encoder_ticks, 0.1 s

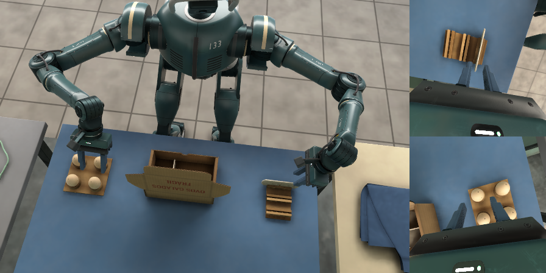R joints 81 57 -64 110 -112 91 51, 525 -270 89, 49 -2 -87, -4 -100 0, 55. L joints 90 64 -73 82 -74 100 -68, 485 364 94, 1 -32 -95, -100 0 -1, 26. Torso joints 242. Base. Camera 959 85 1189, -47 -2 -88, -11 99 4
2967,2693,1314,3299,771,3080,2626,55,3073,2774,1221,2978,1202,3191,1276,26,242,0,0,2048

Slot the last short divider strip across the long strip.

2967,2693,1314,3299,771,3080,2625,55,3057,2776,1218,2990,1198,3171,1279,26,242,0,0,2048
